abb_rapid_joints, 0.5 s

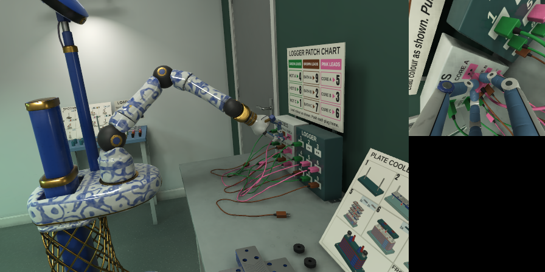R joints -27 46 -47 94 110 28 90, 760 -45 182, 80 1 -60, -60 0 -80, 10, tips 0 -4 141, 17 4 146, -18 4 146. Torso joints 527. Base. Camera 257 -1191 547, 14 95 -26, 98 -18 -10
MoveAbsJ [-26.7,46.4,-47.3,93.5,109.5,28.2,89.8], vmax, fine, tool0;
g_MoveTo 10.1;
Set_thumb [0.0,-4.0,140.8];
Set_index [16.5,3.8,145.9];
Set_middle [-17.7,4.4,145.6];
Set_torso [527.1];
Set_base [0.0,0.0,0.0];

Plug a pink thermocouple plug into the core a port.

MoveAbsJ [-25.0,48.4,-46.3,89.3,107.3,27.5,93.1], vmax, fine, tool0;
g_MoveTo 9.2;
Set_thumb [0.0,-2.1,139.6];
Set_index [-18.5,-4.3,121.9];
Set_middle [17.2,-3.7,122.6];
Set_base [-0.1,0.0,0.0];
